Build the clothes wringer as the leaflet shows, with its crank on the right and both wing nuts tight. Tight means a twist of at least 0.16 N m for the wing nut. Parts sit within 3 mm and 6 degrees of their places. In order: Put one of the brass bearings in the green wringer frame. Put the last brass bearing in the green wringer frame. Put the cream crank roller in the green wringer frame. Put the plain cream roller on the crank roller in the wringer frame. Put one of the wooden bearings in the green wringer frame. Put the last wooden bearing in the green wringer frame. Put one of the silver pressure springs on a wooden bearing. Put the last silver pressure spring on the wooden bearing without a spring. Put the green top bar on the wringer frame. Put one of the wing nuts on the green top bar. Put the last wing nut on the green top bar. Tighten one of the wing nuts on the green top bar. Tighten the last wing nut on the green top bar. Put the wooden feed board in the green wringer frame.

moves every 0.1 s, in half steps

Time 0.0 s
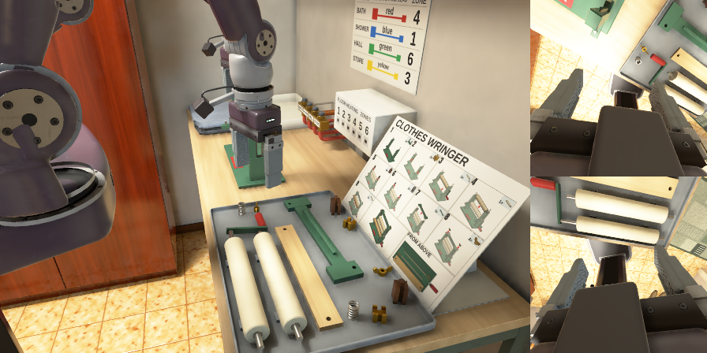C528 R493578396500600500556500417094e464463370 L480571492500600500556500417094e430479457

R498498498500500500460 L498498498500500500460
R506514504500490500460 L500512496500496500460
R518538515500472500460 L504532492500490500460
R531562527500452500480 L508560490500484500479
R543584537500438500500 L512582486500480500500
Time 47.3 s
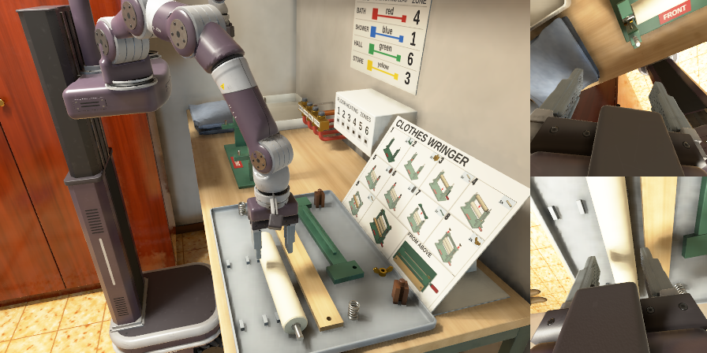C528 R501629401500600501597500523059e466519432 L459565594500600500462500407094e416453583

R500560502
R500552502
R498544502498500500500
R498532500
R498520500
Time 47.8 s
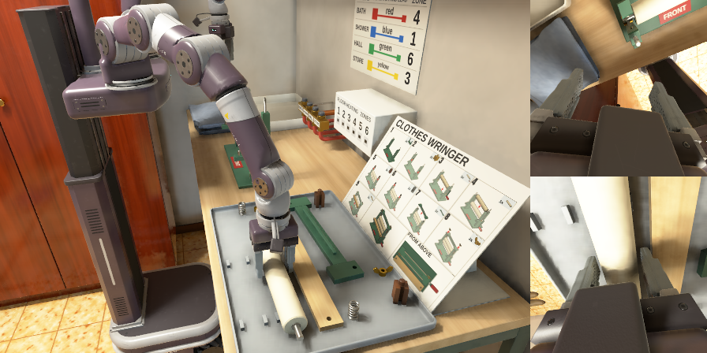C528 R501643401500600500597500523059e467532431 L459565594500600500462500407094e416453583

hold
hold
hold
R498498502500500498460
R498498502500500500460
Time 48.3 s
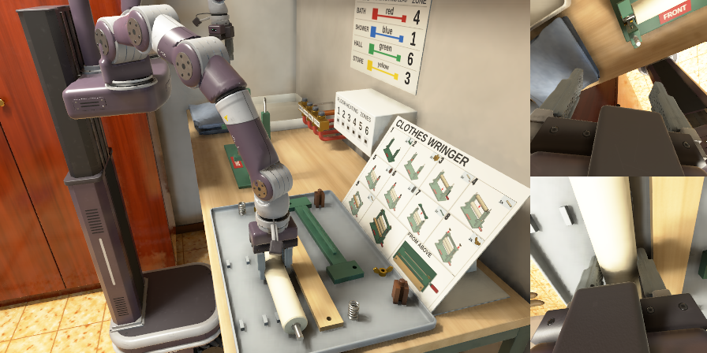C528 R501644401501600500597499523047e467533431 L459565594500600500462500407094e416453583

R498498500500500500460
R498498500500500500490
R498494500500500500490
R498480500500500500490
R498460500
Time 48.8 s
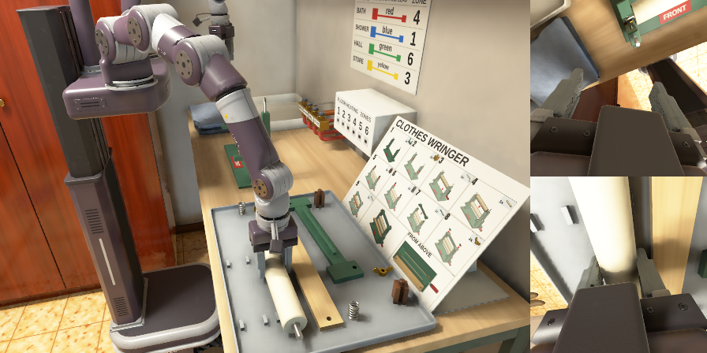C528 R501642401500600501597500523047e467533431 L459565593500600500462500407094e416453583

R500434500
R498418502
R498426502
R498444502
R498470502
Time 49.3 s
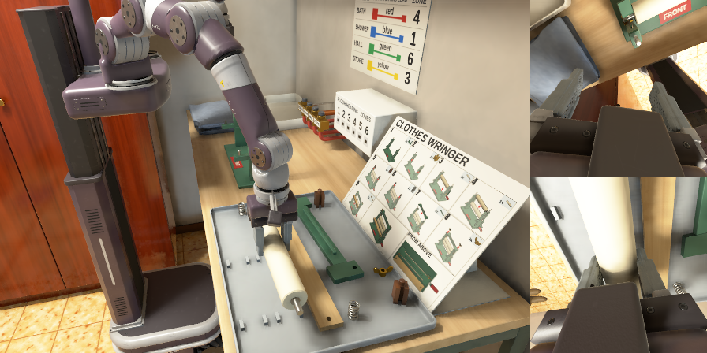C528 R501627401500600500597500522047e466518432 L459565594500600500462500407094e416453583

R500486500
hold
hold
hold
hold
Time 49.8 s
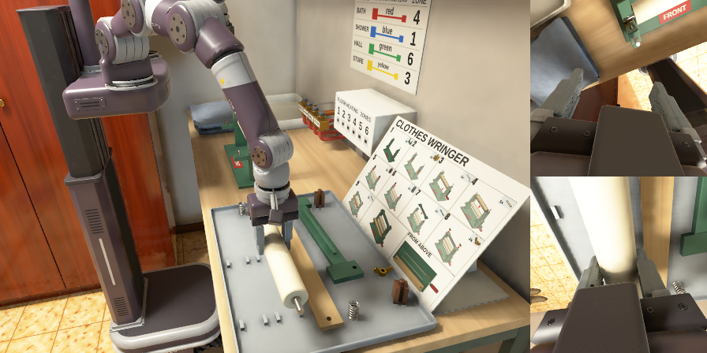C528 R501627401500600501597500523047e466517432 L459565594500600500462500407094e416453583

R498492502
R498492502
R498492502
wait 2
R495472520
R493450540
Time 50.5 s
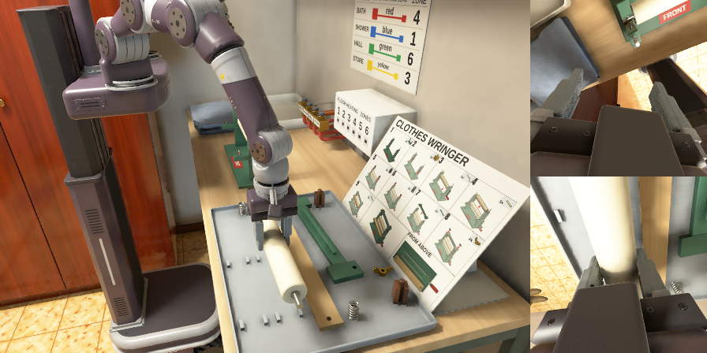C528 R500624404500600500597500522047e466514433 L459565593500600500462500407094e416453583

R492428558
R490418572498500500500
R490412578
R488410580
R488410578
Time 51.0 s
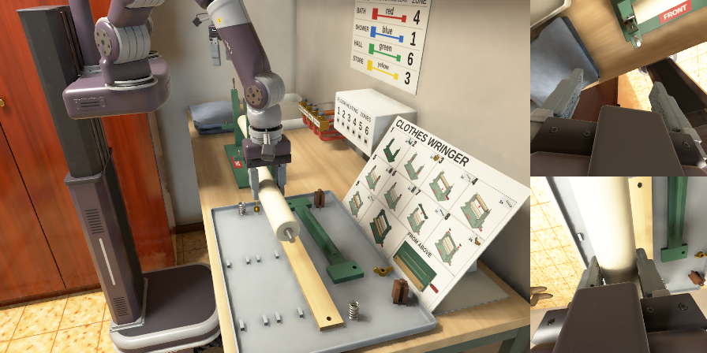C528 R498603423501600499598499522047e464491446 L459565594500600500462500407094e416453583

R488412576
R490412576
R490410578
R488410580
R488412580
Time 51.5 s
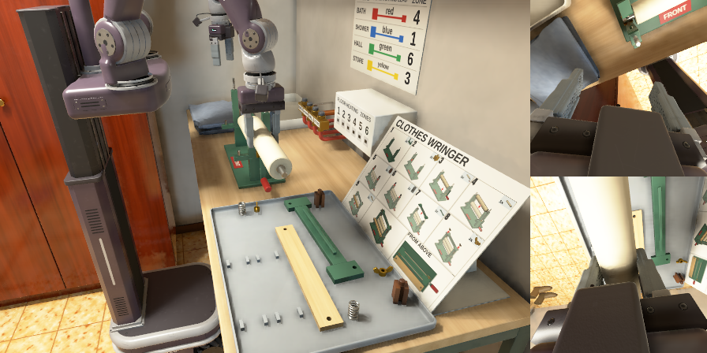C528 R496582441501600499598500522047e455472462 L459565594500600500462500407094e416453583

R488426584
R489442590
R487464600
R485482608
R485492612
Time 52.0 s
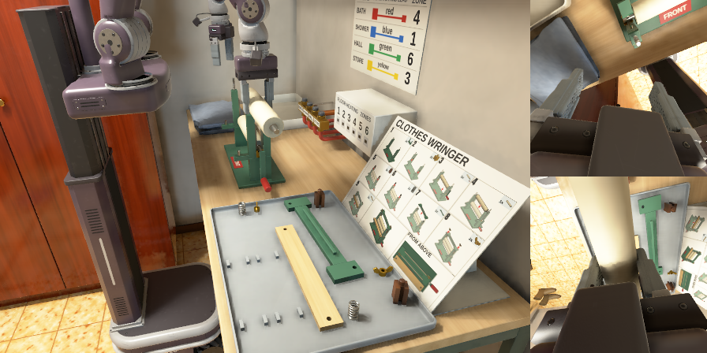C528 R493571470500600499598500522047e447462477 L459565594500600500462500407094e416453583

R485492614500498500500
R483494615
R483494615
R483494615
R485494614
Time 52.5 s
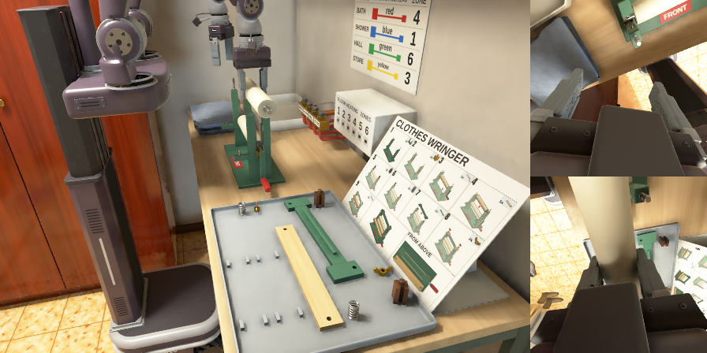C528 R489570500501600498597500522047e444461490 L459565594500600500462500407094e416453583

R485496612
R485496612
R485494612
R485494612500500500500
R485494614
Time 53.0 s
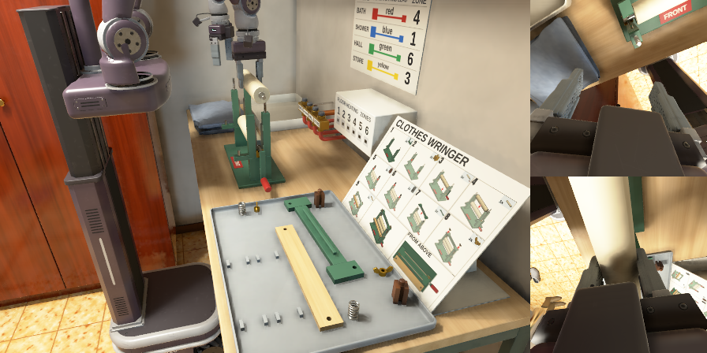C528 R486570530500600498598500522047e444463504 L459565594500600500462500407094e416453583

R485496612
R487498608
R487502600
R488518574
R493532544
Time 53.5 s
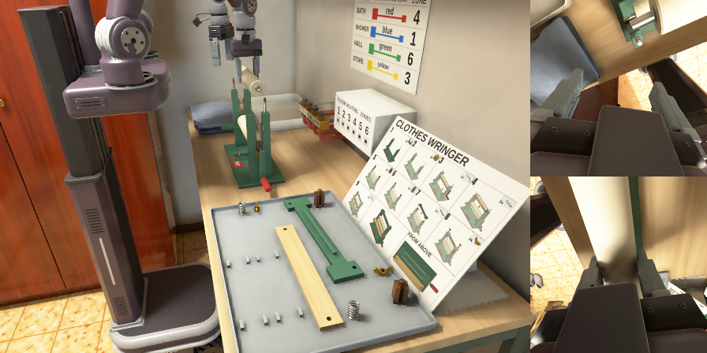C528 R483574555500600499597500522047e446469518 L459565594500600500462500407094e416453583

R496536516
R498530502
R498516498
hold
hold
hold
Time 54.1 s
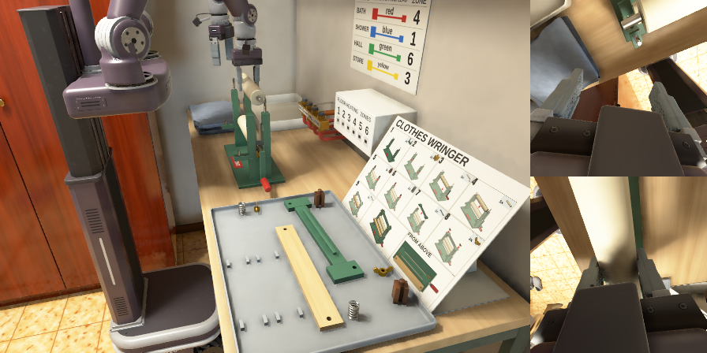C528 R483580557500600499597500522047e448474522 L459565594500600500462500407094e416453583

hold
R498494496
R498496492
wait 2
L498498498
hold
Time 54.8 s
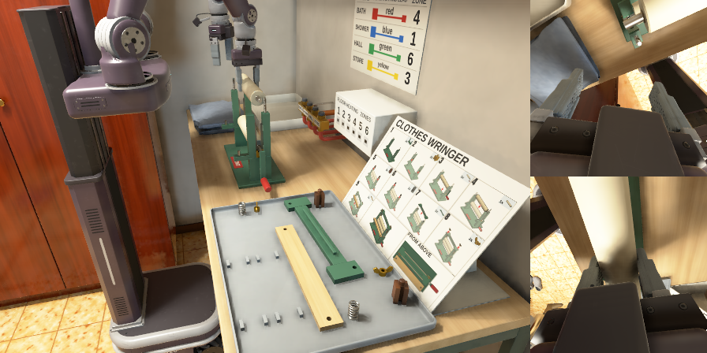C528 R483580556500600499597500522047e448474522 L459565594500600500462500407094e416453583

hold
R498496498
hold
R494498498
R492500498502500498500
R492502496
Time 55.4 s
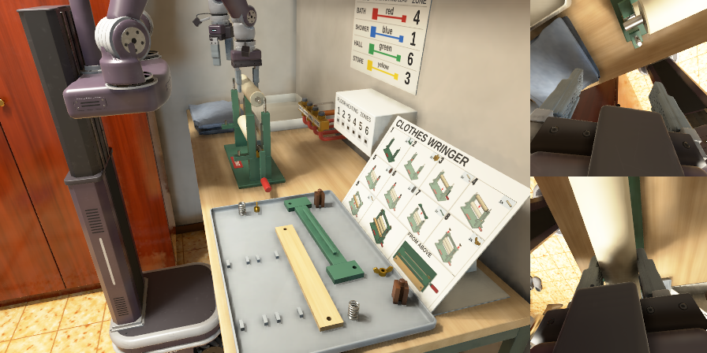C528 R482581556500600500597500522047e448474522 L459565594500600500462500407094e416453583

R494504496502500500500
R496512498
R496520498
R496530498
R496540498
